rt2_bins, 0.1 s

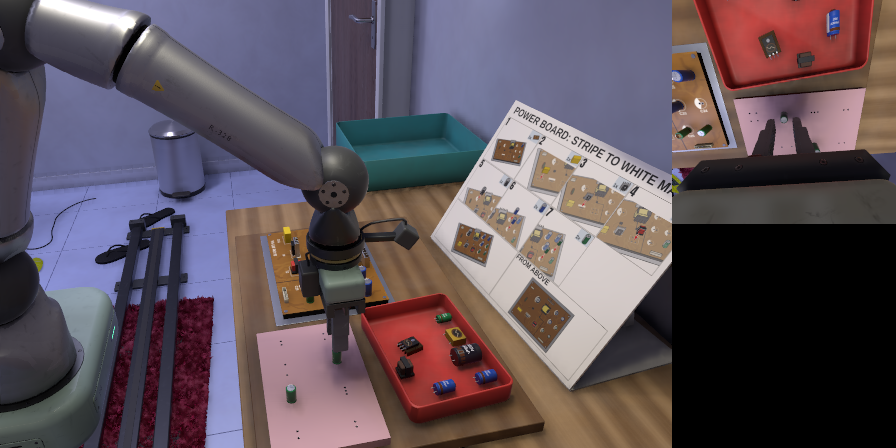R 491 -148 79, 0 0 -100, 0 -100 0, 24. Base. Camera 381 -693 561, 17 85 -49, 98 -21 -1

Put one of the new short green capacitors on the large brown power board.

0 128 128 122 128 128 128 199 128 128 128
